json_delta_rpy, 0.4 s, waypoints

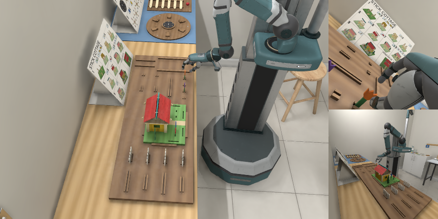R 45 -431 98, -3 -41 -91, -7 -91 41, 14, tips 15 29 125, 21 75 126, 5 41 64. Base. Camera 1335 -405 1258, -64 -8 -76, -13 99 1

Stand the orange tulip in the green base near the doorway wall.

{"arm": {"position": {"x": -0.3, "y": 0.7, "z": -38.4}, "rotation": {"roll": -0.3, "pitch": 0.4, "yaw": 0.0}, "thumb": {"thumb_x": 0.1, "thumb_y": 0.0, "thumb_z": 0.0}, "index": {"index_x": 0.0, "index_y": 0.1, "index_z": 0.0}, "middle": {"middle_x": 0.0, "middle_y": -0.1, "middle_z": 0.0}}}
